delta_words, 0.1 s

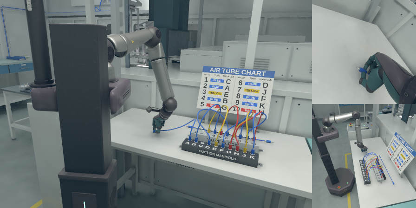R 10 534 1184, -9 100 -3, -31 0 95, 0, tips 18 35 106, 18 57 107, 7 44 68, -10 40 60, -21 39 55. Base. Camera 554, 1 29 96, 100 -2 0

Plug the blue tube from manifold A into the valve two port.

R up 5 tipaway 0t503521486i505479485m500500498r500500498l500501499 B500500500
